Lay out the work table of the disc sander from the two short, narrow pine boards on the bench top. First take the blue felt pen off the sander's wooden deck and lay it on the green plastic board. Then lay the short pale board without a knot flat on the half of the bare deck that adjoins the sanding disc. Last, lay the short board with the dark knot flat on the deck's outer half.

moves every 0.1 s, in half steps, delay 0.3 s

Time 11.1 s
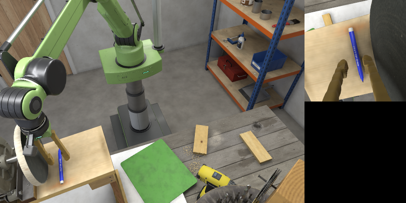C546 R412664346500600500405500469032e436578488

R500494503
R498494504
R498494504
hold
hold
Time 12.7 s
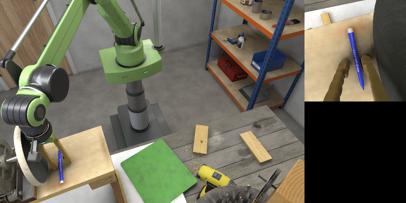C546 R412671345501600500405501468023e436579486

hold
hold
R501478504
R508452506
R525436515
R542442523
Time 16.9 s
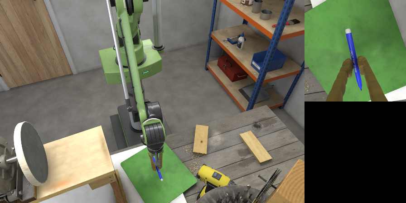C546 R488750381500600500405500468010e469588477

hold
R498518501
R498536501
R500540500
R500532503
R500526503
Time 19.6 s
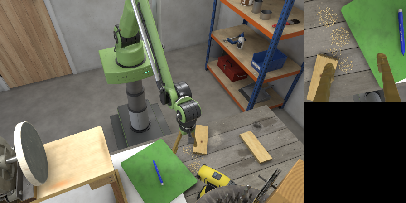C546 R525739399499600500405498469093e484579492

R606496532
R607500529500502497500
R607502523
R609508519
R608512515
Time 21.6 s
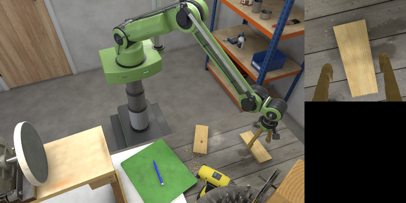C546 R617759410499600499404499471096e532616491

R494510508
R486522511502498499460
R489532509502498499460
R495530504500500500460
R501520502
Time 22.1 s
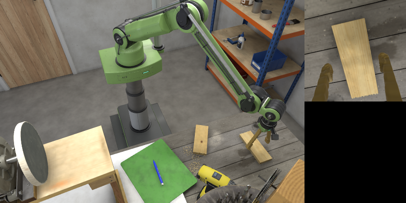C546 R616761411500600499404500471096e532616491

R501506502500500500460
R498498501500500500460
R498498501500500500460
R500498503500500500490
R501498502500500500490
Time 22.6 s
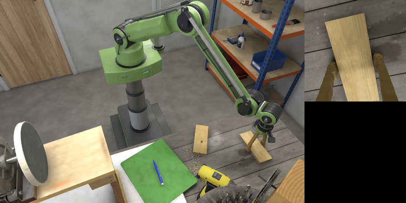C546 R615766412500600500404500470070e533619490

R501498502500500500490
hold
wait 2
R498468501
R497438503
R489416509
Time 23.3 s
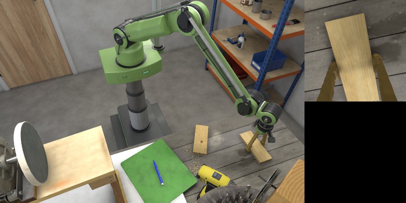C546 R616766412500600500404500470068e533619490

R483412514
R469406523
R459400531500498500500
R451400538
R448402537
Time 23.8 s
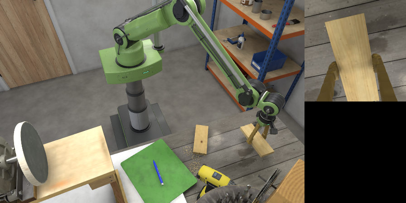C546 R613750414500600500404500470068e528608494

R443404534
R438406528
R429410517501498502500
R420416506
R411422495
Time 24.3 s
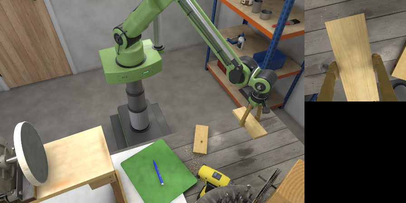C546 R600724423501600500405501470068e515586505

R410428488
R405432479
R403438473498498501500
R405444469
R404448465
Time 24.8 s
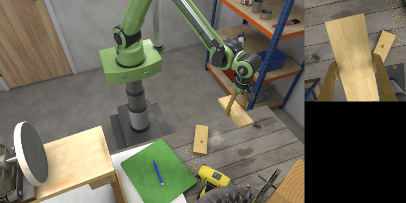C546 R578704422501600501405501469068e497571515

R401452462
R400454460
R402456459
R402456456500498503500
R402458456
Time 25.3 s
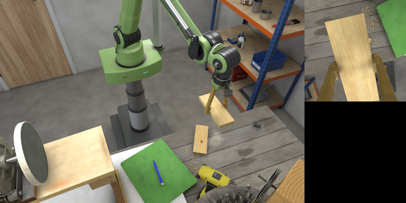C546 R553691414501600500405501468068e481563520

R402458456
R400458457
R400456457
R399456456
R402458456498498501500
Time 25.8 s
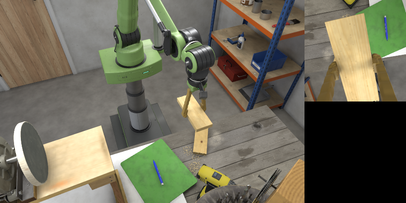C546 R527681403500600501406501467068e471560523

R400458457
R400458457
R400458457
R401458455
R402462456
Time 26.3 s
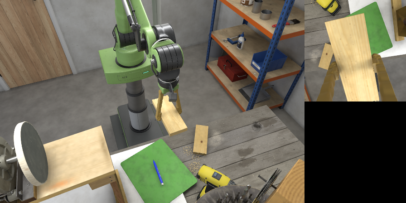C546 R501670392501600500406501466068e463558524

R401466455
R398470452498498501500
R398474452
R399480449
R399488449500500503500
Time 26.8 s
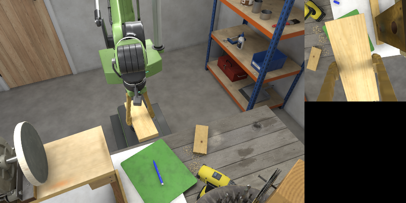C546 R475661380501600500406501466068e457559521

R397492447
R397496447
R399500446
R400506445
R404508446
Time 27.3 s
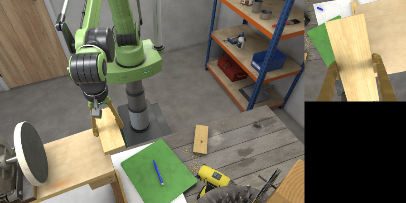C546 R445658366500600501406501465068e449564508

R407508450
R423506460
R447504473
R474498487
R490496498
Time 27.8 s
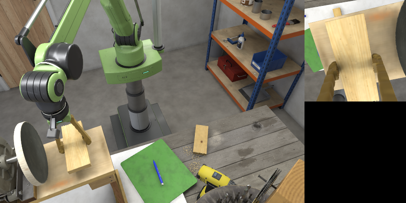C546 R423660353500600501406501465068e442571497

hold
hold
R492514499
R485530494
R485536491499500498500
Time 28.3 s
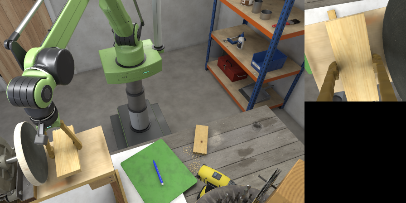C546 R418661351500600500406500465068e439573493

R492530496
R496522501
R497520503500500500510
R498512501500500500509
hold
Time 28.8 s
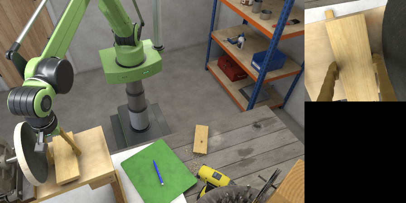C546 R415668349500600500406500465068e438575491

hold
hold
hold
hold
hold
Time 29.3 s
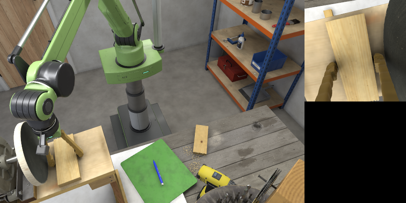C546 R415671349500600500406500465077e438576490

R498472501
R501446504
R516436510
R536446519500500500519
R565466529
R589482539
R604490544500504500500
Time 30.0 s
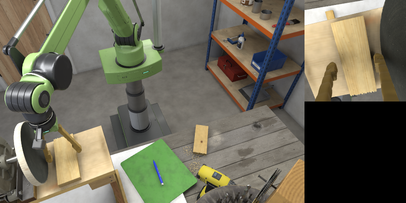C546 R416662350500600500406500465077e438574492

R608492546500508500500
R602494546499512498500
R602494546500512497500
R602502548502512499500
R600514550502512499500
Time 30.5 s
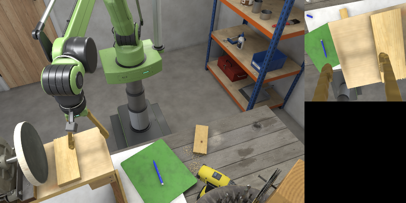C546 R442658359499600499405499469096e449566505

R598526554499512498500
R590536553500512497500
R586546554502512499500
R582554552502512499500
R577562556500510497500
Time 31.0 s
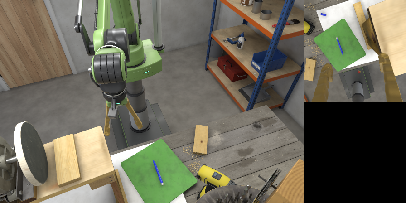C546 R468662371499600499402499480096e456562514

R574566556500510497500
R571568555502510499500
R570570554502510499500
R570570554502510499500
R569568552502510499500
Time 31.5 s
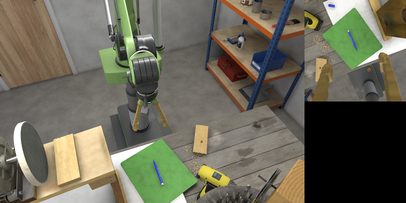C546 R487676383500600499401500488096e460561517

R570568554500510500500
R571570555499508498500
R571570555500508497500
R569570552502508499500
R569572552502510499500
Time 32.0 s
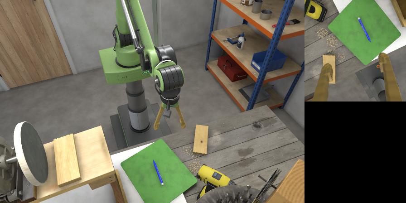C546 R506695396499600500400499498096e466562516

R567572554502510499500
R566574552502510499500
R569576552502512499500
R567576551502514499500
R563578549500516497500
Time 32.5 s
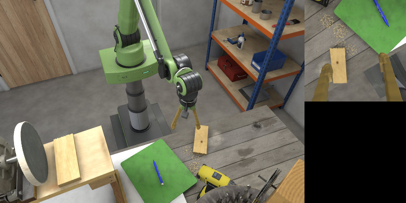C546 R526716410500600499400500507096e478566511

R558584546500514497500
R551590541502512499500
R541590531502508499500
R530588524500506500500
R517572514
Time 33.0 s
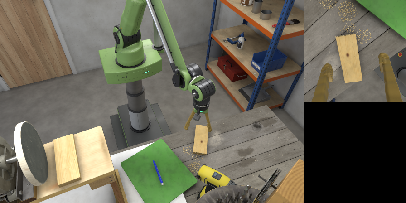C546 R542735421500600499402500518096e489573504

R506554508
R501528502
R500508503
hold
hold
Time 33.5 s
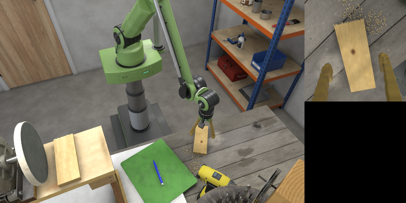C546 R549756426500600499403500522096e501585495

R498516501
R497532503502500499460
R497540503503500500460
R497534505503500500460
R497520505
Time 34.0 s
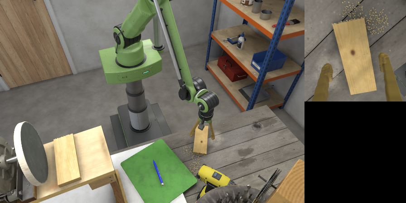C546 R548759426500600499403500522096e502587493

R498506504500500500460
R498498501500500500460
R501498502500500500460
R500498500500500500490
R500498503500500500490
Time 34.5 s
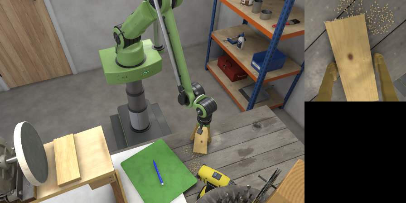C546 R548766427500600501403500522072e505592489

R500498503500500500490
hold
hold
hold
R498468501
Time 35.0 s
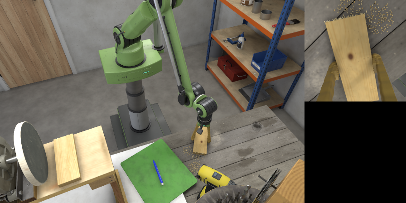C546 R548766427500600501403500522068e505592489

R497438500
R493414498
R489410493497498500500
R480400485499492498500
R470392483500488500500
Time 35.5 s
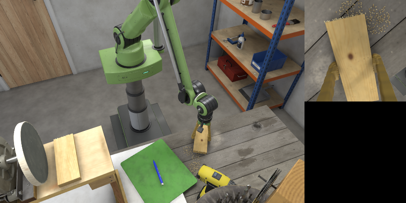C546 R548758427500600501403500522068e500585494

R461390475500482500500
R456398469498480501500
R446404462497482500500
R438408455499484498500
R434414454500484500500
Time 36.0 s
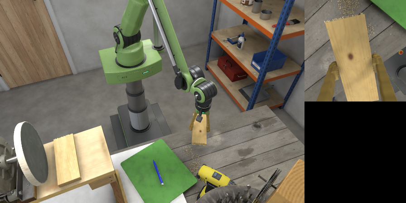C546 R542735423500600501401500514068e489573505

R431418451498486501500
R430422449498488501500
R427422449498488501500
R426424447498490501500
R426424447498490501500
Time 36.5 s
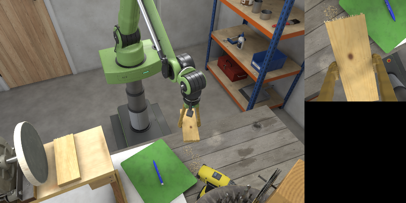C546 R526712411501600501400501499068e475564514

R423426447498488501500
R423428447498488501500
R426430447498488501500
R426430447498488501500
R424430446498486501500
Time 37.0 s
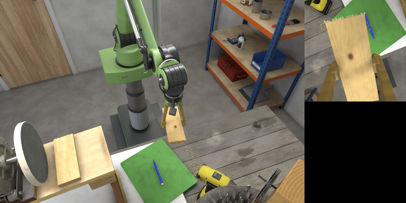C546 R506693397501600501401501489068e466561518

R422428445498486501500
R420430447498486501500
R418436448498486501500
R414444446498486501500
R409452445498488501500
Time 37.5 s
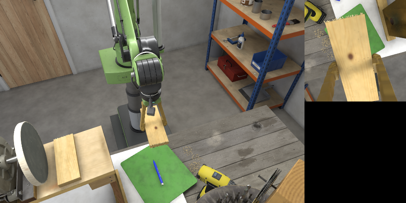C546 R484673382501600501403501476068e458561516

R403462448498490501500
R399472449498494501500
R398486452
R402496456
R418502466
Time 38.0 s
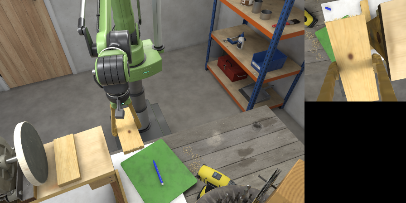C546 R463661369501600501406501466068e454563511

R441504479
R468502490
hold
hold
hold
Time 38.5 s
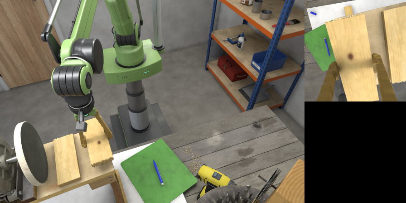C546 R441661360501600501406501465068e447567502

R493514498500498500500
R489530496
R488534495
R493526498
R496520501
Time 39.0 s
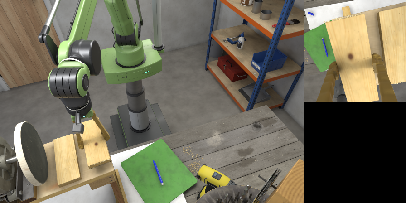C546 R439663359500600500407500464068e446568500

R498520501500498500510
R498512501500498500509
hold
hold
hold
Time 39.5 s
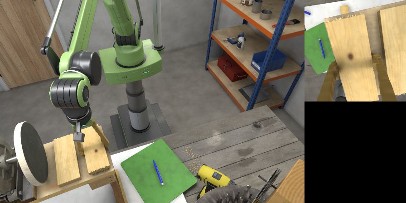C546 R437671358500600500407500464071e446569498

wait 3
R500476503
R500452503500500500519
R501440504
R505436506
R515430509
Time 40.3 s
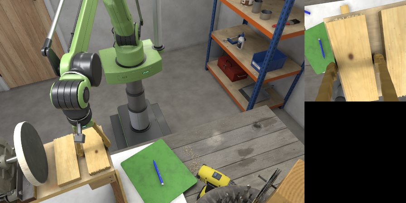C546 R438669358500600500407500464077e446569499

R524422514
R531418516
R532422517
R525436515
R517452512
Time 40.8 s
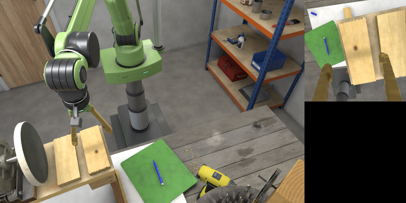C546 R441652359500600501407500464096e447567503

R508474506
hold
hold
hold
hold
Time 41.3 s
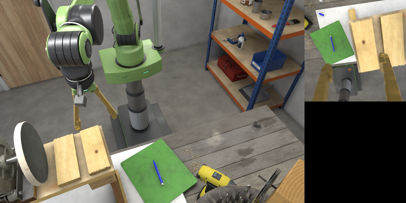C546 R447638361500600501407500464096e449565507

hold
hold
hold
hold
hold
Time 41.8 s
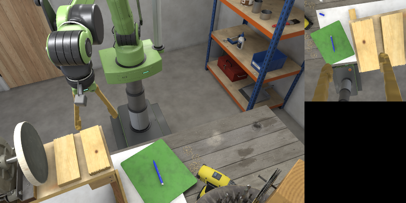C546 R447638361500600501407500464096e449565507

hold
hold
hold
hold
hold
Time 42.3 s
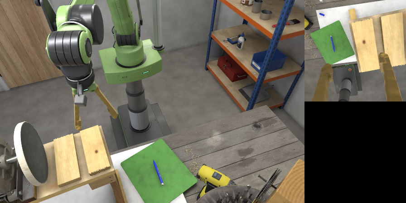C546 R447638361500600501407500464096e449565507

done
